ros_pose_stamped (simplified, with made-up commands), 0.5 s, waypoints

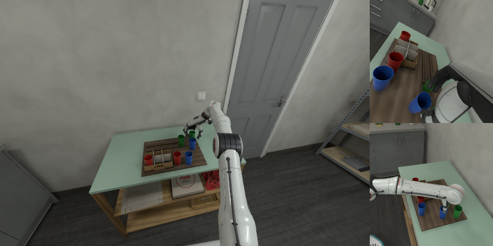R 798 -22 148, 0 0 -100, 34 94 0, 60, tips 21 26 177, 34 107 178, 9 107 178, -14 57 94, -30 55 85. Camera 32 144 770, 84 -11 -54, -13 -99 0
pose: {position: {x: 0.7978, y: -0.0222, z: 0.1478}, orientation: {x: -0.174, y: -0.985, z: 0.001, w: 0.001}}
gripper: {position: 0.0599}
thumb: {thumb_x: 0.0213, thumb_y: 0.0256, thumb_z: 0.1767}
index: {index_x: 0.0339, index_y: 0.1068, index_z: 0.1779}
middle: {middle_x: 0.0087, middle_y: 0.1068, middle_z: 0.1777}
ring: {ring_x: -0.0142, ring_y: 0.0566, ring_z: 0.0943}
little: {little_x: -0.0301, little_y: 0.0551, little_z: 0.0848}

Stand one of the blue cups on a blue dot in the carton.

pose: {position: {x: 0.7968, y: -0.0205, z: 0.1063}, orientation: {x: -0.173, y: -0.985, z: 0.001, w: 0.001}}
gripper: {position: 0.0597}
thumb: {thumb_x: 0.0214, thumb_y: 0.0255, thumb_z: 0.1767}
index: {index_x: 0.0339, index_y: 0.1064, index_z: 0.1778}
middle: {middle_x: 0.0087, middle_y: 0.1065, middle_z: 0.1777}
ring: {ring_x: -0.0144, ring_y: 0.0569, ring_z: 0.0935}
little: {little_x: -0.0296, little_y: 0.0550, little_z: 0.0850}
